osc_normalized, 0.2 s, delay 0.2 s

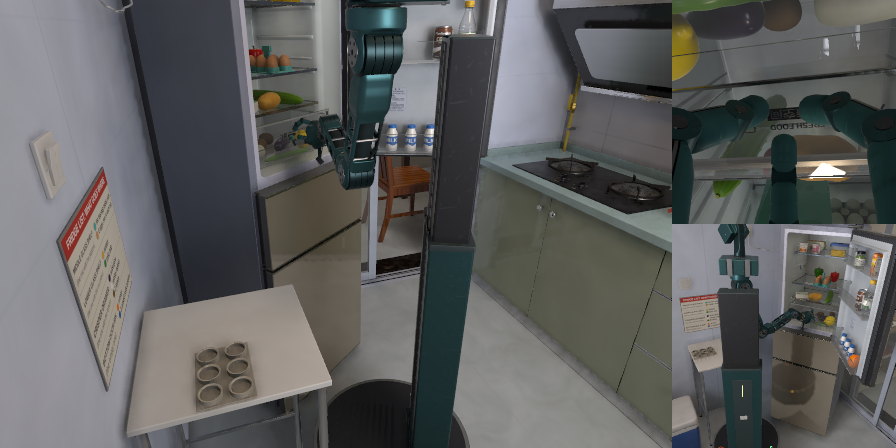R 392 -505 1165, 82 -55 -13, 51 61 61, 23, tips 0 -21 153, 18 10 153, -16 9 152. Base. Camera 16 1031 1529, 14 -90 -42, -99 -14 -2

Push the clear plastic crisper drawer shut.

[0.002, -0.001, 0.001, 0.000, 0.000, 0.000, 0.57, 0.000, 0.000, 0.000, -0.002, -0.001, -0.008, 0.000, 0.000, 0.000, 0.000, 0.000, 0.000]
